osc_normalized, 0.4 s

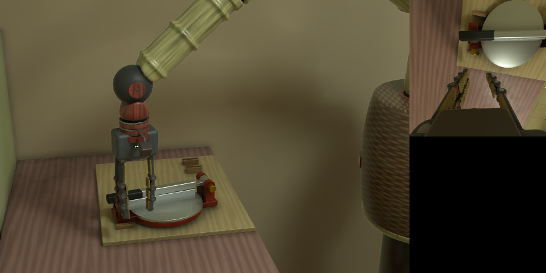R 701 369 101, 1 -1 -100, -81 -58 0, 46. Camera 308 1539 734, 19 -91 -36, -98 -20 0

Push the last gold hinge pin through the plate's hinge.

[-0.154, 0.122, 0.207, 0.000, 0.000, 0.000, 0.24]
